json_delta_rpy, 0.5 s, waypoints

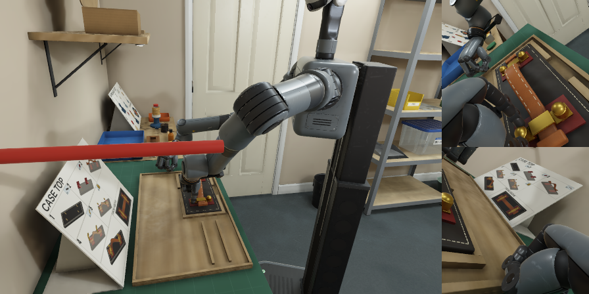R 651 -21 831, 13 40 -91, 29 86 42, 0, tips 35 62 81, 22 21 99, 6 44 75, -13 40 67. L 461 191 865, 2 -4 -100, -46 89 -4, 3, tips 17 -33 123, 25 -60 125, 6 -45 64, -14 -42 57. Base. Camera 217 1036 1440, 16 -91 -38, -98 -19 5

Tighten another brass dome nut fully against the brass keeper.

{"right": {"position": {"x": -1.2, "y": 1.4, "z": -3.7}, "rotation": {"roll": 0.0, "pitch": 0.1, "yaw": 0.0}, "grip": 0.02, "thumb": {"thumb_x": -7.0, "thumb_y": -17.8, "thumb_z": 5.9}, "index": {"index_x": 5.0, "index_y": 58.8, "index_z": 23.3}, "middle": {"middle_x": 0.0, "middle_y": 0.0, "middle_z": -0.1}, "ring": {"ring_x": 0.1, "ring_y": -0.2, "ring_z": 0.6}}, "left": {"position": {"x": 0.6, "y": 0.2, "z": 0.5}, "rotation": {"roll": 0.0, "pitch": 0.1, "yaw": -5.3}, "grip": 0.00, "thumb": {"thumb_x": 2.5, "thumb_y": -27.5, "thumb_z": -11.8}, "index": {"index_x": -2.7, "index_y": 29.9, "index_z": -15.6}, "middle": {"middle_x": 0.0, "middle_y": -0.1, "middle_z": 0.0}, "ring": {"ring_x": 0.2, "ring_y": 0.8, "ring_z": 0.8}}, "base": {"forward": 0.1, "left": 0.0, "turn_left": -0.1}}
